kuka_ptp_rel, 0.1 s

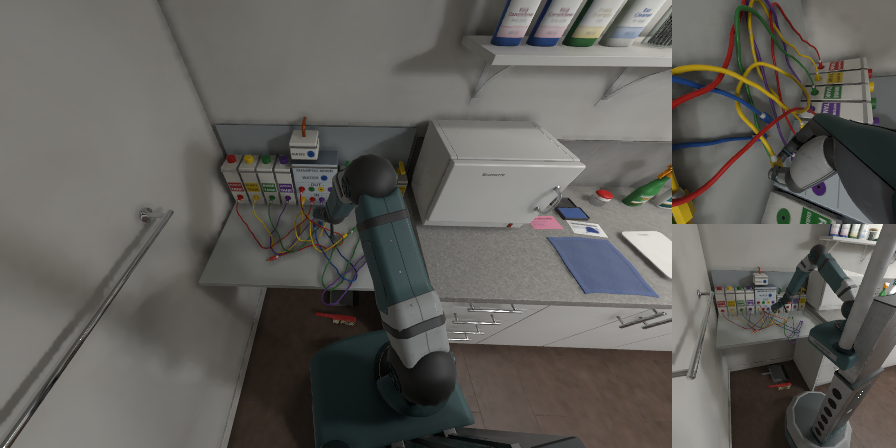R joints -9 47 104 -18 -59, 684 79 923, 45 -45 -77, 60 79 -12, 3, tips 16 34 124, 16 58 125, 7 45 63. Torso joints 712. Base. Head -10 49. Camera 16 160 1661, 64 -11 -76, -17 -99 0

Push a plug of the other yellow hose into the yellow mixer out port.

PTP_REL {A1 -0.34, A2 0.56, A3 -5.02, A4 7.93, A5 -4.87}
GRIP(0.0)
